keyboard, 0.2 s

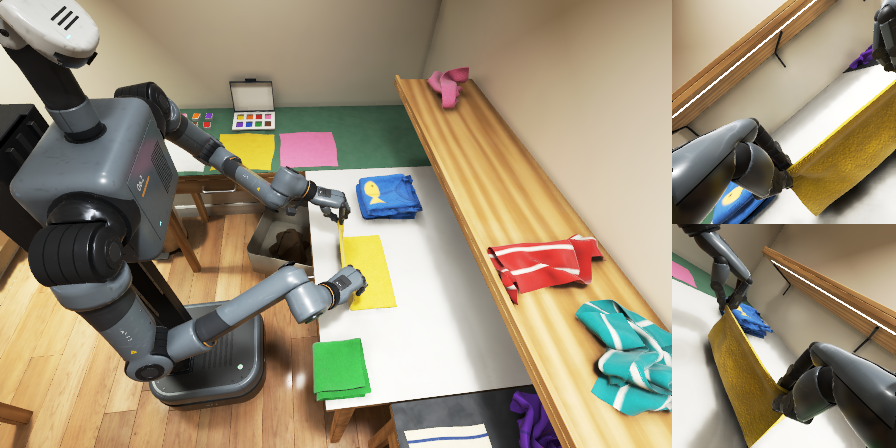R 81 801 441, 27 93 24, 69 -36 63, 0, tips 17 36 124, 24 50 125, 6 52 125, -13 48 121. L 55 797 678, 34 94 -1, -94 34 1, 0, tips 13 -37 124, 24 -48 124, 6 -51 126, -13 -48 121. Base. Camera 1721, 4 77 64, 100 -5 0

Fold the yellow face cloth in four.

R> d19 r1 w2 k3 e1 j4 L> d16 w3 j4
